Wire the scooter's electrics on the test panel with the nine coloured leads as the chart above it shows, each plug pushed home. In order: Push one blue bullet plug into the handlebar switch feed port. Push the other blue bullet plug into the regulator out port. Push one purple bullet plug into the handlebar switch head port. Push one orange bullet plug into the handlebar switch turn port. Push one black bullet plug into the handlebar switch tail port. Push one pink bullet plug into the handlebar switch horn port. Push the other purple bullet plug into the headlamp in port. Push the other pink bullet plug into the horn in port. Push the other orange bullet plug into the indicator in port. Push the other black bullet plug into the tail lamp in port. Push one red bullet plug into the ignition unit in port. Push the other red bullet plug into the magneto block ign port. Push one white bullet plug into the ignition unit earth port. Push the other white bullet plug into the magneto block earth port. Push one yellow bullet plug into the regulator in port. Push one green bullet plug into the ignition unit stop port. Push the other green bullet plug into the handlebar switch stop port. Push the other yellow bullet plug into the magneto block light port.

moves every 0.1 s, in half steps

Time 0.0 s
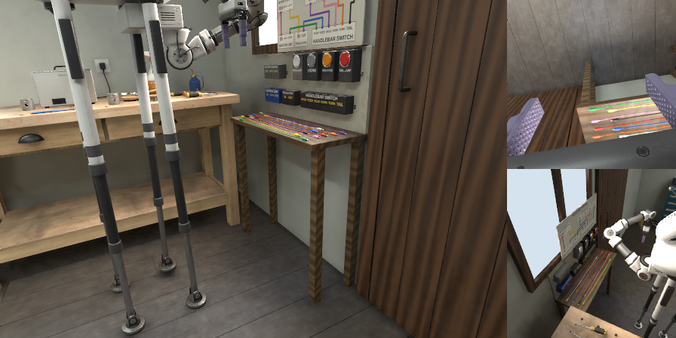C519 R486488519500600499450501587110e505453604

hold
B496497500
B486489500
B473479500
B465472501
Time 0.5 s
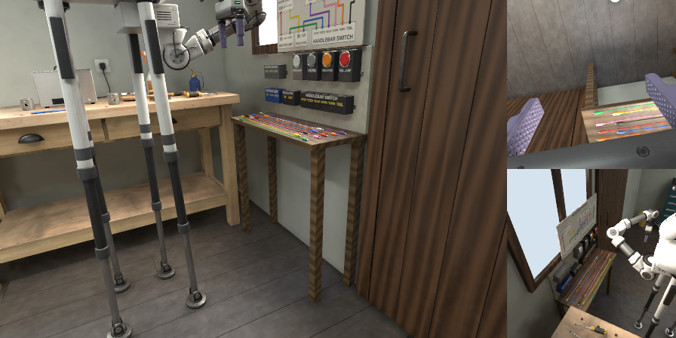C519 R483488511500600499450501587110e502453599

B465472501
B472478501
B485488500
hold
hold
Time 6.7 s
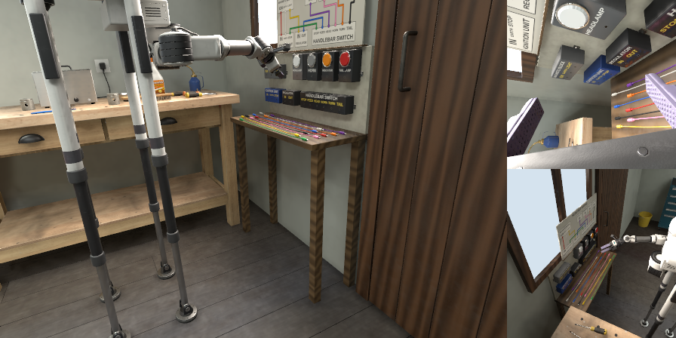C519 R525507606533527591540583461110e447488484

R507512532526532518500
R521478521540540530500
R533464510549546541500
R543458500556548548500
R549460488560550552500
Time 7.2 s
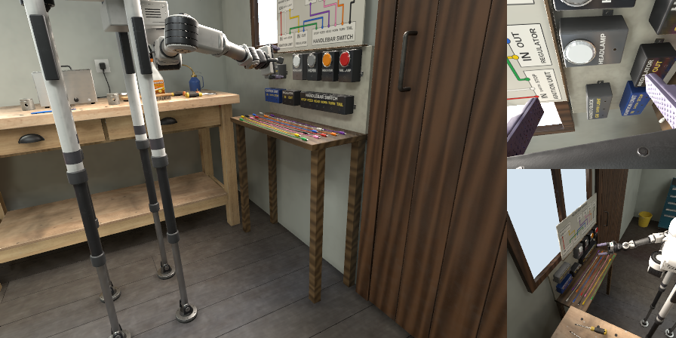C519 R531503610559510580504599485110e451479486

R547470476560550555500
R543484467558550556500
R538500461556552558500e522500513
R531516459554552557500e524498512
R523528455548550554500e522494513
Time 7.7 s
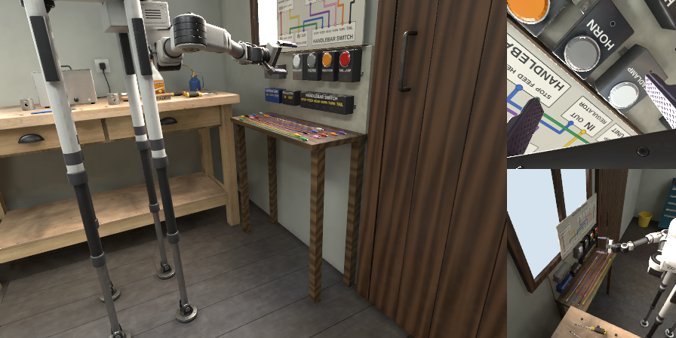C519 R542501602585512552462582542110e457479489

R515534453543548550500e520498510
R508540454538546547500e518496511
R501542459532544546500e520492513
R495542464528540544500e516494508
R490538467525538539500e516496508
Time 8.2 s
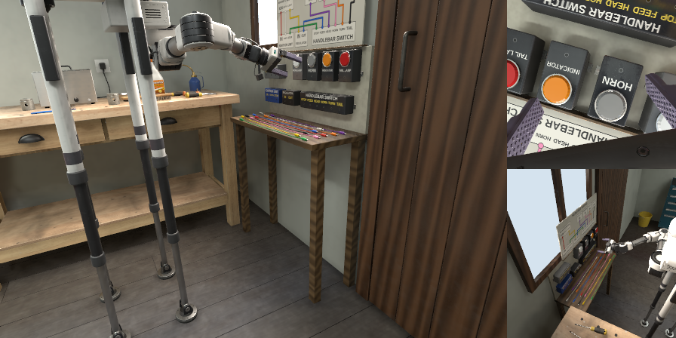C519 R543510591590537524460545580110e461478492

R487536470522534536500e512500506
R486532475520530533500e510496507
R486528478519528531500e509498506
R485524484516526528500e510496507
R485520487515524526500e509496506
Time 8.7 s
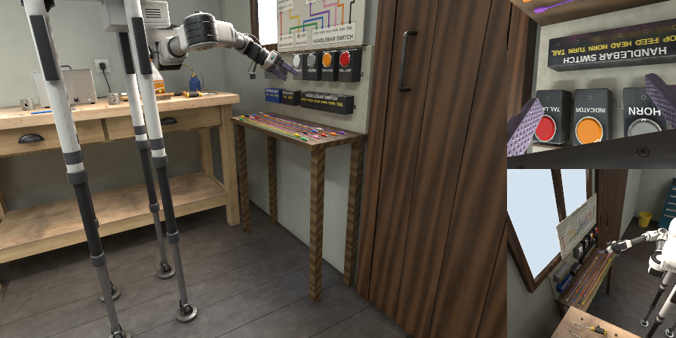C519 R539518584581559509475519595110e464478493

R484518489514520525500e508496507
R483514491513518523500e505498504
R484514492510516520500e505500504
R485512497509514518500e506498505
R486508498508512514500
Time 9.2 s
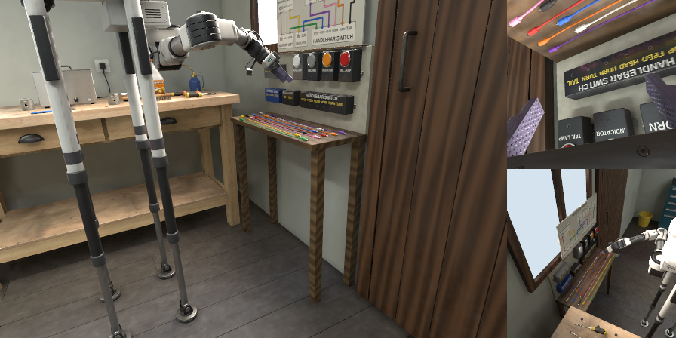C519 R535522582569572504488506599110e465478494

R488506497507512512500
R490506497506510511500
R492504499504506509500
R493502500503504508500
hold
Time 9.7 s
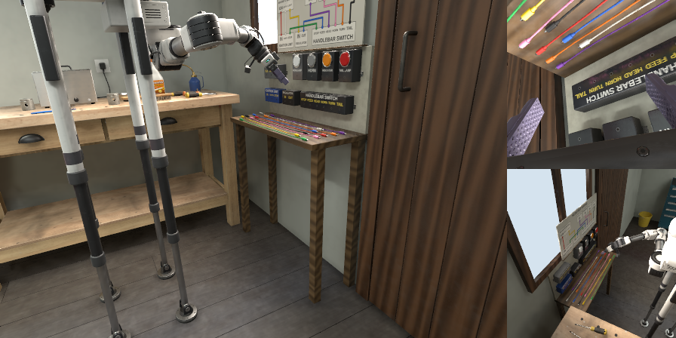C519 R533523582562578502496500600110e466478495

R498502501501502502500
hold
hold
hold
R502510493500506500460
R505524486500516500460e508498507
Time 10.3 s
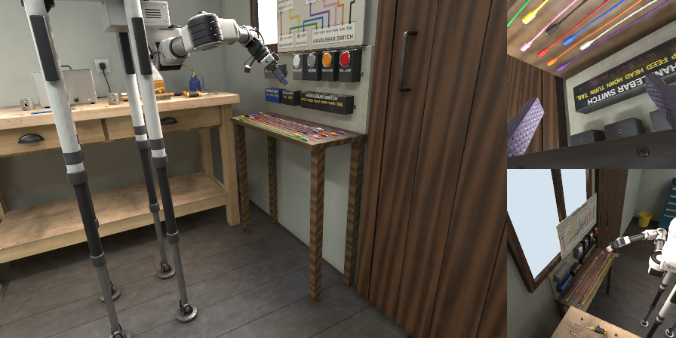C519 R533524581562578501498500600110e467478495

R507540477500524500460
R508552471500530500500
R510560467500536500500
R511564464500538500460
R511564464497538500460e525528513
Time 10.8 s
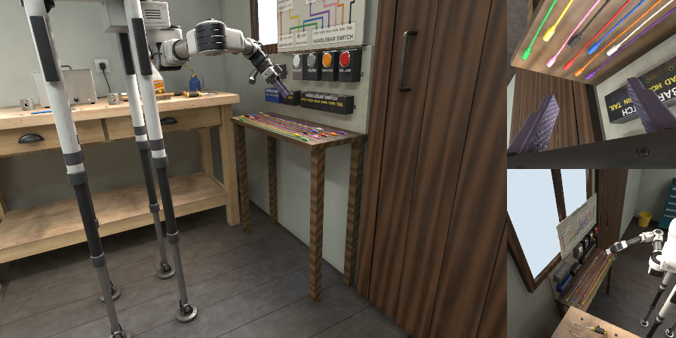C519 R535537574560578485525500597067e471484497

R509562466499538498460e526528521
R509560466499538498473e523532517
R509562466500538500500e522540516
R511560464500538500500e520538520
R509566466497538500500e519542515
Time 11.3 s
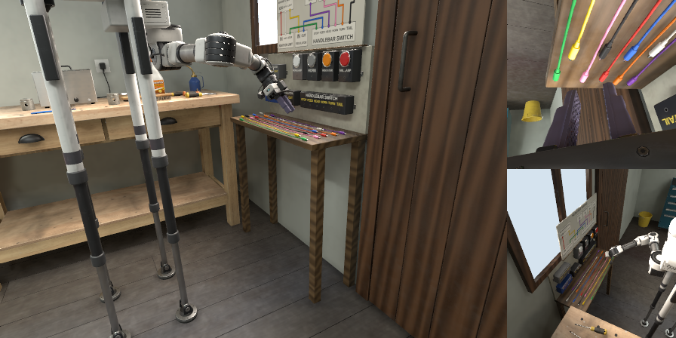C519 R537553565552578465556500583026e477492501

R509564466497536500500e515542513
R509560468499530498500e511540514
R506546475500524500500e506528508
R504534482500516500500
R501518492500508500500
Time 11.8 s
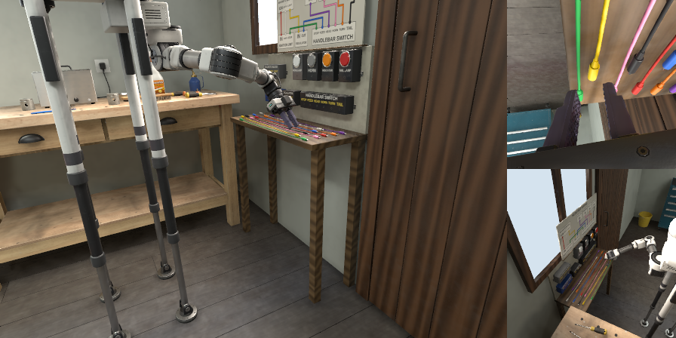C519 R539566558543577453574500567026e479501505

R500506497
hold
hold
R502502499
R503506498500502500500
R505508496
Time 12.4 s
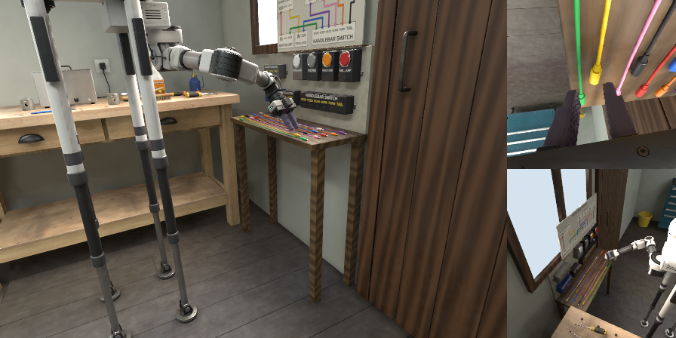C519 R540568557542577452575500566026e479502505

R508510497
R508510497500502500500
R508510497
R505508496500502500500
R505510496
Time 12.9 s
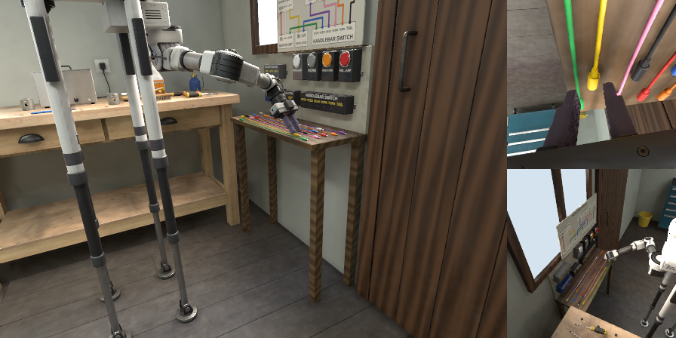C519 R541570556541577451576500565026e480503505

R505510496
R504512499
R504512499500502500500
R502512499
R502512499
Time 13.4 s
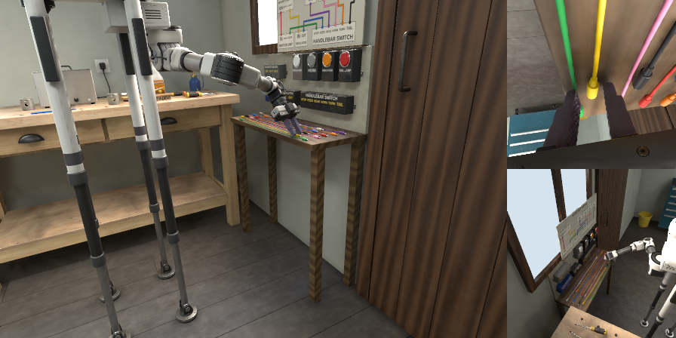C519 R542573556541577451577500564026e480505506

R500512500
R500500500
hold
hold
hold
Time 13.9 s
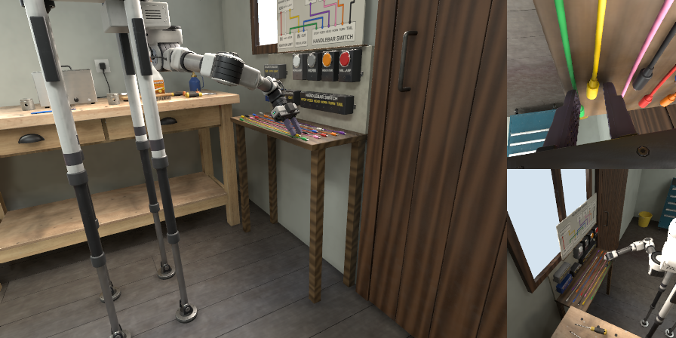C519 R542573556541577451577500564026e480506506

hold
hold
hold
hold
hold
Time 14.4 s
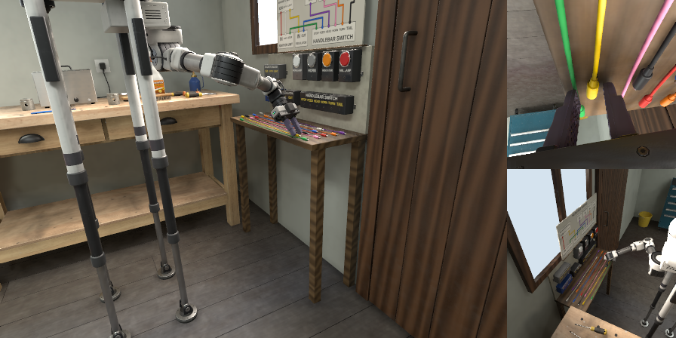C519 R542573556541577451577500564026e480506506

R500500500500500500474
hold
hold
hold
hold
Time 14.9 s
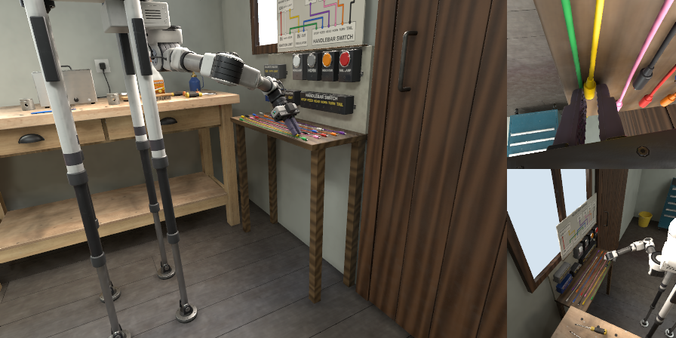C519 R542573556541577451577500564011e480506506

hold
hold
hold
R509492483500502500500
R519484465500504500500
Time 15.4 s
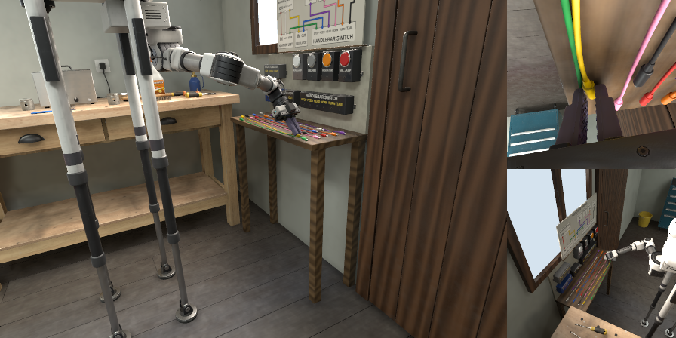C519 R543572554540577450578500563010e480505506

R532480443500508500500e483484481
R538484431500510500500e483482481
R541490421500512500500e484482482
R539498425500512500500
R534506436499510498500
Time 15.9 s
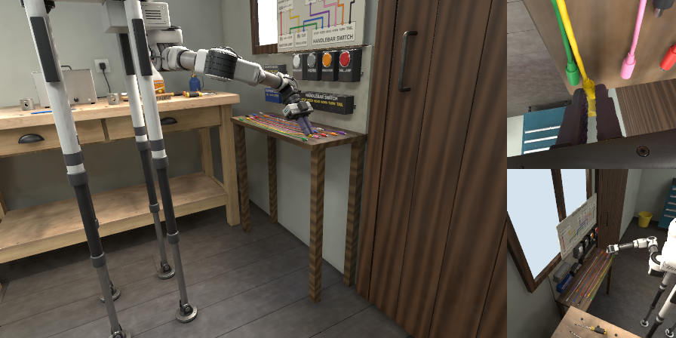C519 R553569536535577447583501555010e475502501

R528512448499508498500
R521518461500506500500
R514518472500504500500
R506512485
Re499494498
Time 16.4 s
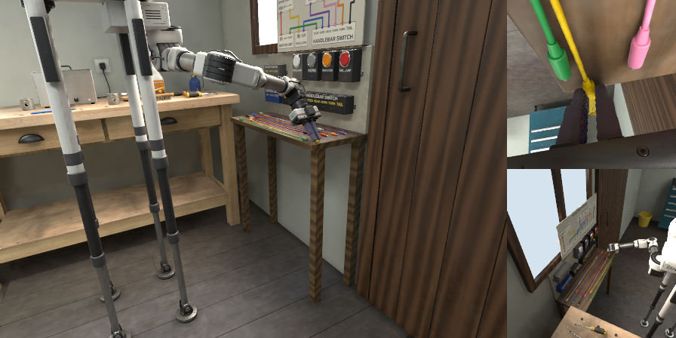C519 R557573529533577445585500552010e474504501

hold
hold
hold
R500502500500500500510
R500502500500500500507
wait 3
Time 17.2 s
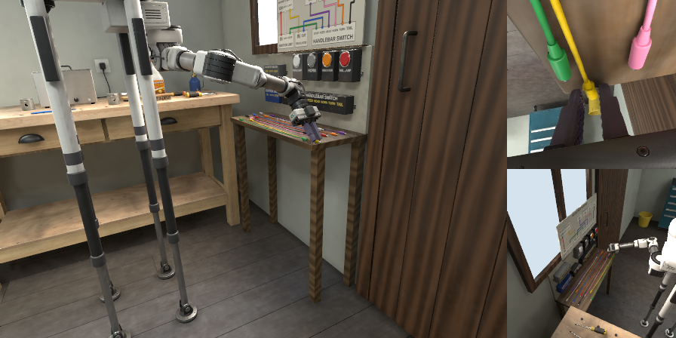C519 R557573529533577445585500552017e474503501

hold
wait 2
R500480500
R502462506500500500503
R505462529
R508476560500502500500e535492529
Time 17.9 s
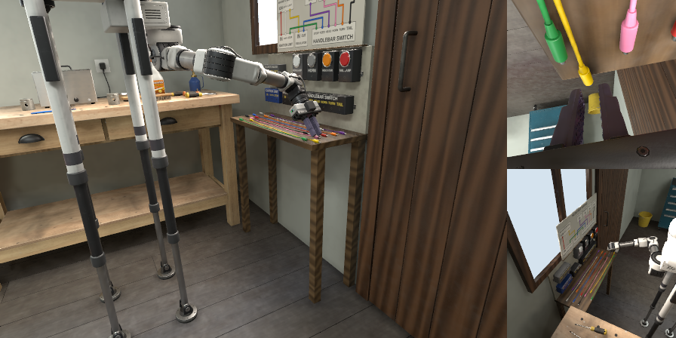C519 R557567531534577445585500552017e475501501

R509490588e553500550
R512494604500502500500e557510562
R512498614500502500500e560514572
R512500612500504500500e559510578
R510500606
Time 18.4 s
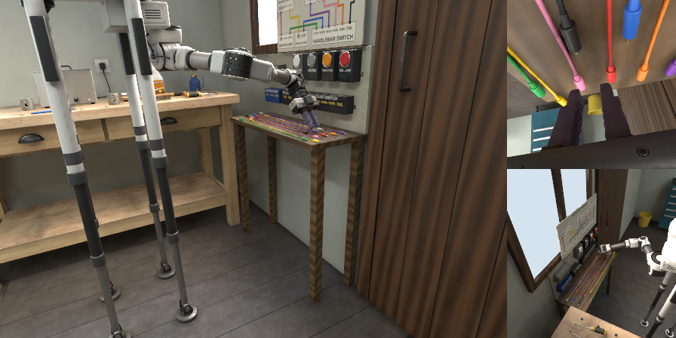C519 R560566557532577444586500550020e489503517

R510496593500502500500
R506500571
R505500549
R503500523
hold
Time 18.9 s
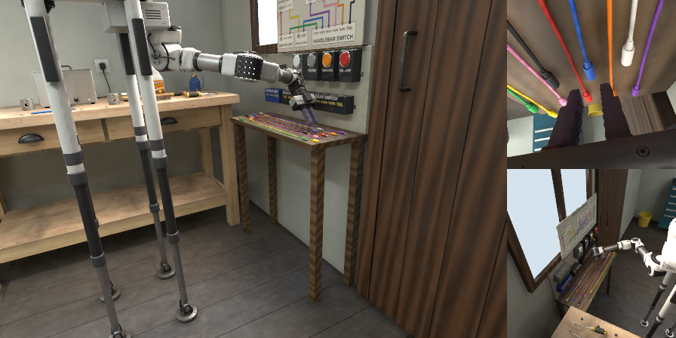C519 R562565573532577444587500550020e497505529

hold
R500500500
R500502500500502500500
R504514495500506500500
R507526490500508500500
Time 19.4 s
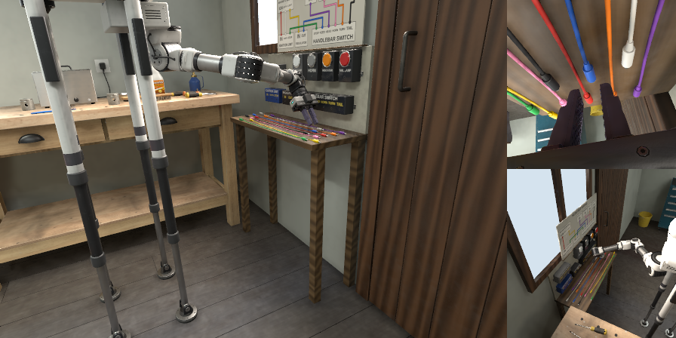C519 R562567572530577443588500547020e497506530

R507528492500506500500e501506504
R505522496e501504504
R502518499
R500518500500502500500
R500512500
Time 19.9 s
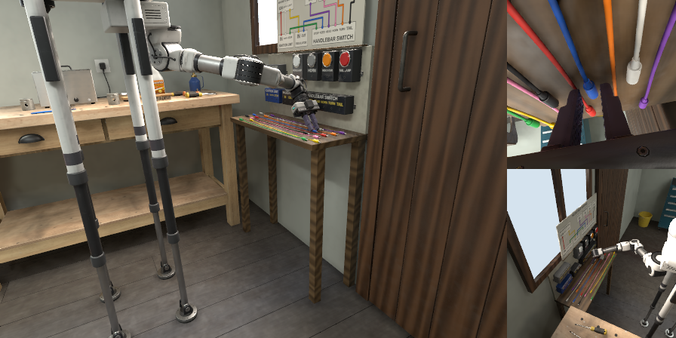C519 R563573571529577442589500545020e497509531

hold
hold
R500502500500498500480
hold
hold
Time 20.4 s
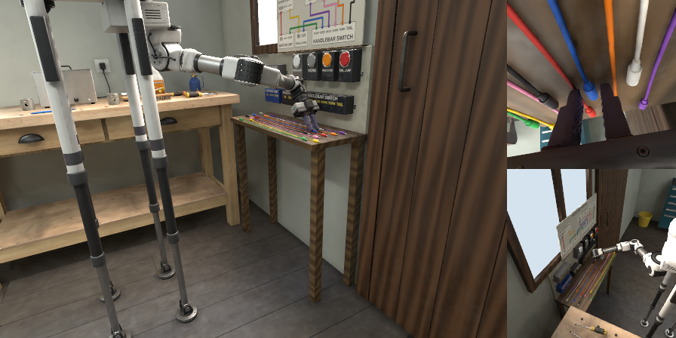C519 R563573571529576442589500546020e497509531

hold
hold
hold
hold
hold
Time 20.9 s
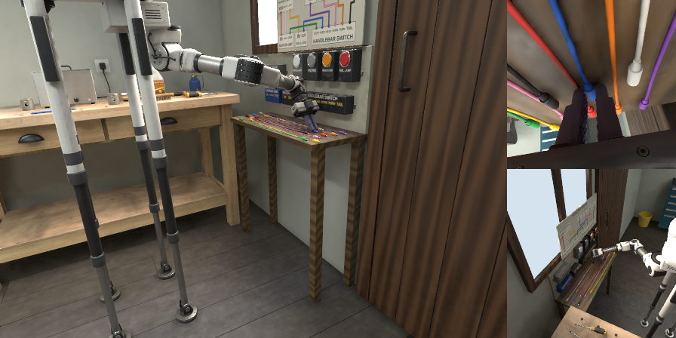C519 R563573571529576442589500546010e497509531

hold
R501480502
R501462504502496499500
R500462513502486499500
R495476524500476500500e497478487
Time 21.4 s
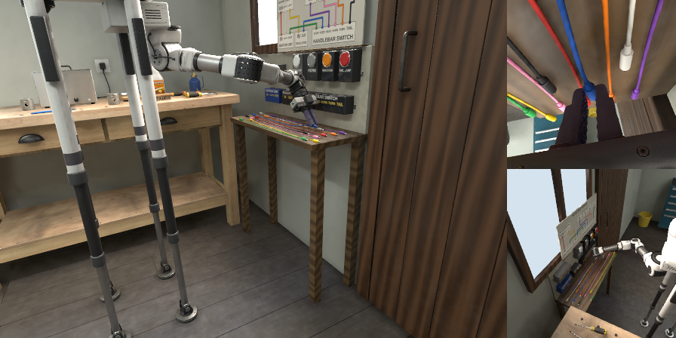C519 R563567573533577445586500551010e496506530

R494482532500466500500e497476487
R494484535500462500500e495478484
R492484536500460500500e493478480
R493486538500460500500
R492486536500460500500
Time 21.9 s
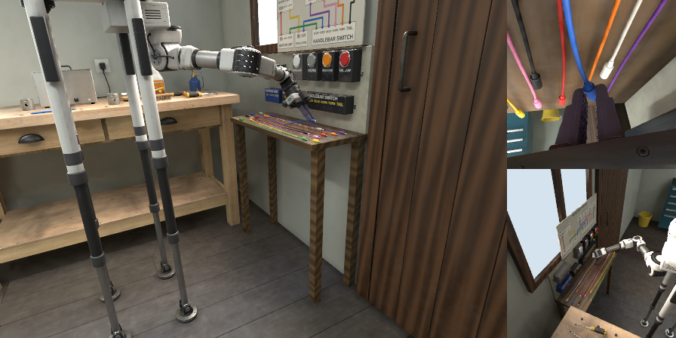C519 R561563582549577459564500577010e495501526

R494488532500460500500
R495488529500458500500
R496490528502460499500e487480477
R495490526502460499500
R495490524500460500500
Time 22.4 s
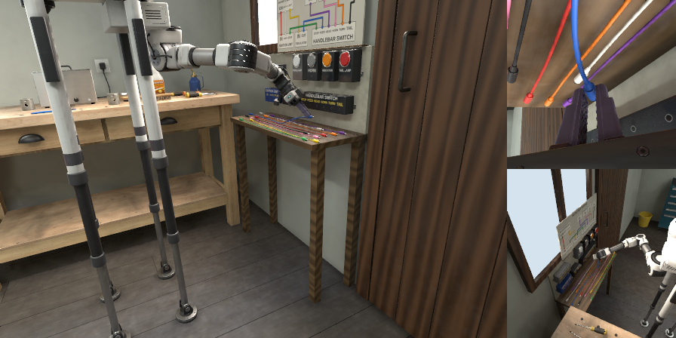C519 R559560589561576479533500594010e492497520

R495490524500458500500
R495490524500460500500e482482473
R495490526500460500500e482482473
R493490528500460500500e485480477
R491490532502458499500
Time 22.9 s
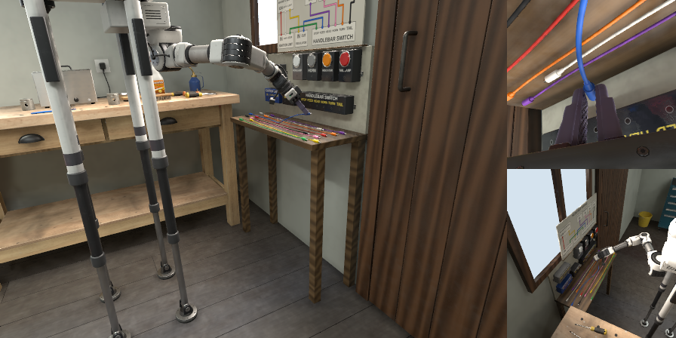C519 R558558596564577501498500600010e488493514

R491488532502460499500
R489486536500460500500
R488484540500460500500e494478495
R487484542500462500500e499476498
R487484545500466500500e501480502
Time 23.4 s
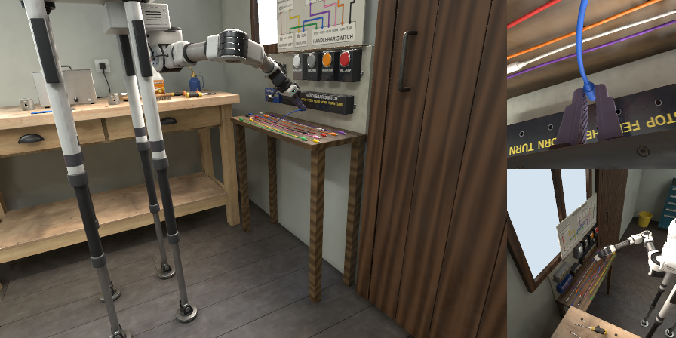C519 R555554606560577523464500593010e486488511

R489484538500474500500e505482506
R491492527500482500500e502492503
R497492515e501490502
Re501498502
hold
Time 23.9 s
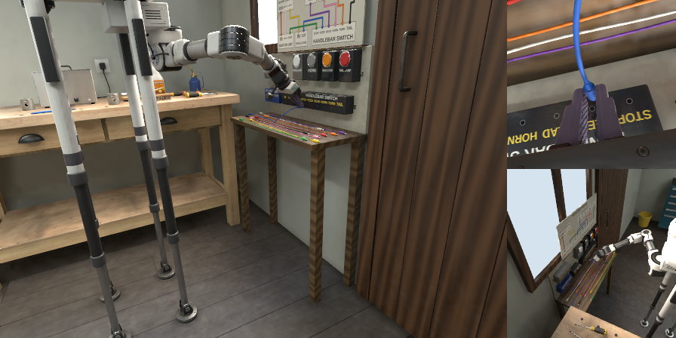C519 R553552611557577530454500589010e486486512

hold
R514498499501500502500
R527494499500500503500
R530492503
R525494506
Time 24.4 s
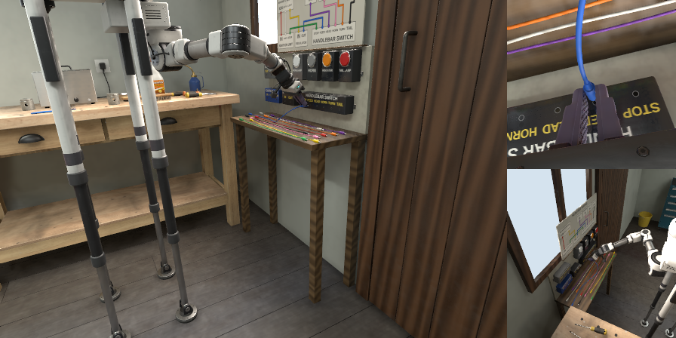C519 R558551611556577529454500589010e488485514

R520498507
R518500507
R514500509
R516500508
R519500508e508498511
